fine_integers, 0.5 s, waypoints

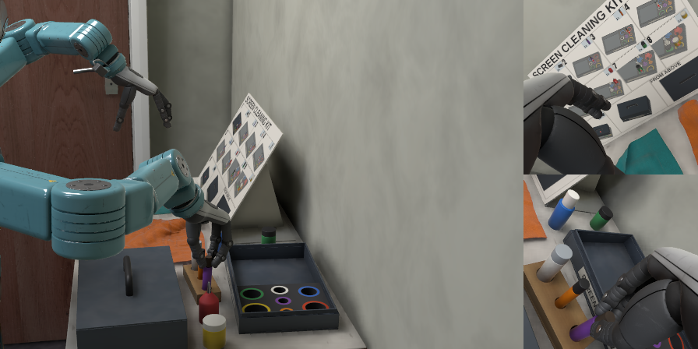R 514 -229 81, 0 0 -100, 95 33 0, 5, tips 15 35 124, 21 55 125, 4 54 125. L 505 200 231, 0 0 -100, -100 0 0, 96, tips 15 12 123, 21 -106 124, 4 -106 125. Base. Camera 113 -1360 665, 39 86 -33, 92 -40 3
51402,-22886,8148,-18224,-25555,-38,502,1527,3478,12384,2093,5527,12547,388,5434,12541,50455,19989,23073,22213,-22208,-5,9600,1520,1201,12309,2117,-10567,12423,410,-10621,12529,0,0,0

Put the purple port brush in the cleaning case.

56205,-26995,12240,-18224,-25554,-29,0,1619,4557,12008,2062,4615,12237,408,4948,12332,50425,19998,23058,22214,-22209,-1,9600,1520,1201,12309,2117,-10567,12423,410,-10621,12529,-3,1,0
